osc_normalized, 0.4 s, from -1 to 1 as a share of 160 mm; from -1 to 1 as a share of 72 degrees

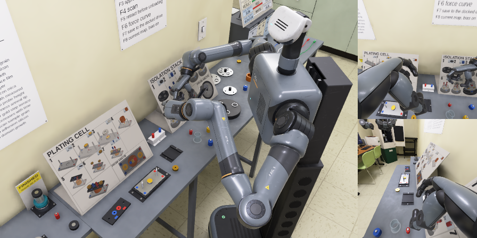R 378 -254 187, -24 49 -84, 90 44 0, 18, tips 17 23 108, 26 71 109, 6 44 75, -13 40 67. L 429 -18 342, -22 -57 -79, -93 36 -1, 27, tips 17 -17 108, 27 -76 109, 6 -44 75, -13 -40 67. Base. Camera 505 948 1167, -6 -74 -67, -100 8 0

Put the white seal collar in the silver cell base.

[-0.414, -0.400, -0.124, 0.081, 0.031, -0.088, 0.63, 0.000, 0.000, 0.000, 0.000, 0.000, 0.000, 0.000, 0.000, 0.000, 0.000, 0.000, 0.000, -0.342, -0.402, -0.392, 0.122, -0.067, -0.186, 0.45, 0.000, 0.000, 0.000, 0.000, 0.000, 0.000, 0.000, 0.000, 0.000, 0.000, 0.000, 0.000, 0.000, 0.000, 0.000]
